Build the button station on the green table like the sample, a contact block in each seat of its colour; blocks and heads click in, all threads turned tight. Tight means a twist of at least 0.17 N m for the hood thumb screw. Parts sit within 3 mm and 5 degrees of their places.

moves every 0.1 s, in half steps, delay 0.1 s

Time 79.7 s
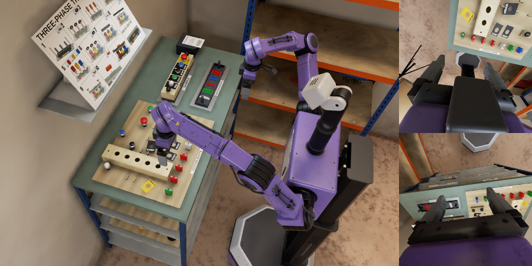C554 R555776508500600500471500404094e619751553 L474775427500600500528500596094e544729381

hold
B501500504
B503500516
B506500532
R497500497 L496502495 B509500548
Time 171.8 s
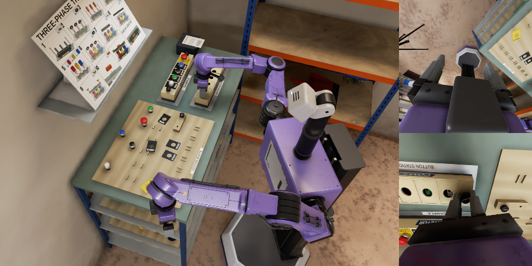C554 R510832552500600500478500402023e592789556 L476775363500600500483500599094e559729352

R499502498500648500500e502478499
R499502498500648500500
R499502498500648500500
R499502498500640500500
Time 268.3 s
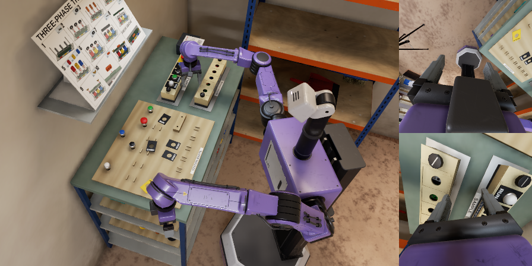C554 R493831566504600497403503475072e573783556 L476775362500600500483500598094e559729352

R393510363502420506500
R393516363502420506500
R400532372500424506500
R412552387499434504500
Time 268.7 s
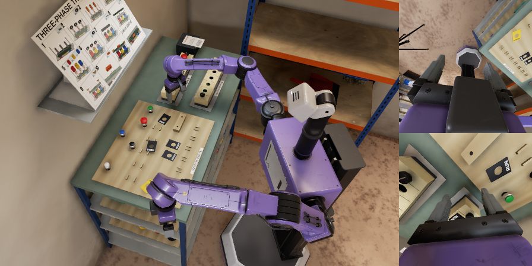C554 R474832544503600500425502434072e556787552 L476776362500600500483500598094e559729352

R434566415499450504500
R458572447501468502500
R481558475501484502500
R493536492
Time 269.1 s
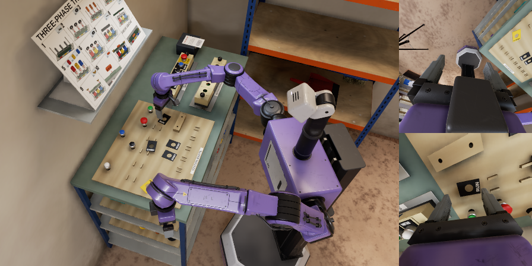C554 R461842527501600501451501413072e543791546 L476776362500600500483500598094e559729352

hold
hold
hold
hold
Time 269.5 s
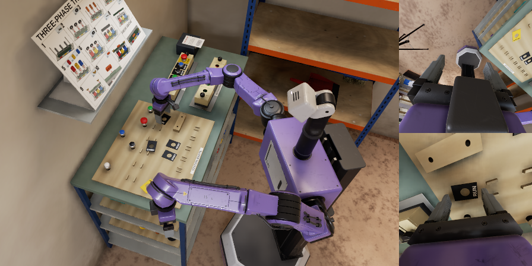C554 R461846526501600501453501412072e542792545 L477775362500600500483500598094e559729352

hold
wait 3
R501500502e502510499
R499500503e502510499
Re502508499
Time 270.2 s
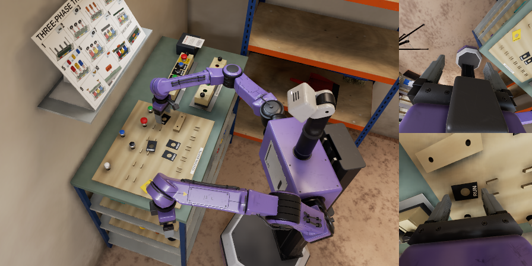C554 R461846526500600501453501412072e542793545 L476776362500600500483500598094e559729352

hold
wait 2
R500508500
R500518500
R500522500
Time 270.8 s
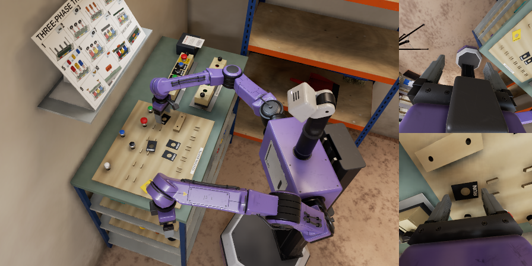C554 R460847527500600501453501412072e542794545 L476776362500600500483500598094e559729352

R500518500
hold
hold
hold
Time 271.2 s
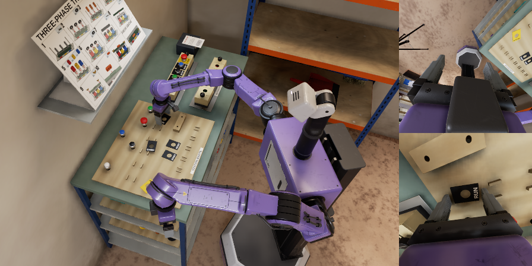C554 R460850527501600501453501412072e542794545 L476776362500600500483500598094e559729352

R500500500498500501479
hold
hold
hold
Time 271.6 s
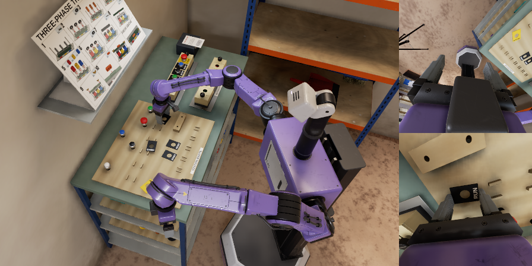C554 R460850527500600500453500412059e542794545 L477775362500600500483500598094e559729352

R500496500
R505474502500496500500
R513444508500488500500
R538418525500466500500
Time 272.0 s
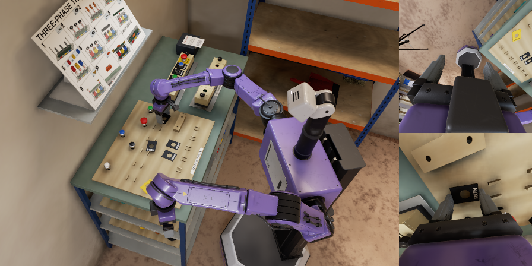C554 R461848527500600500454500411059e542794545 L476776362500600500483500598094e559729352

R563406542500440500500
R594414563500412500500
R614428577502394499500
R627448585501382497500
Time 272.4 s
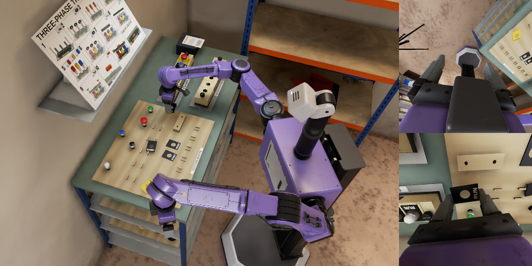C554 R471833534499600500488500401059e551789550 L476776362500600500483500598094e559729352

R632460588501376497500
R631470586501376497500
R626476583499380498500
R615486574499392498500e616486500
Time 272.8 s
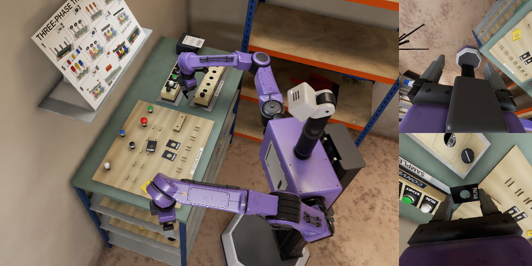C554 R493826548499600501555501417059e574783556 L476776362500600500483500598094e559729352

R599496565499406498500
R577508552501426497500
R558516539501444497500
R536520524501464497500
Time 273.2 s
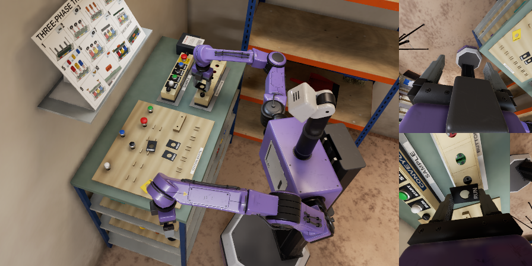C554 R509826559499600500590501456059e591782556 L477775362500600500483500598094e559729352

R519518512
R508512504500492500500
hold
hold
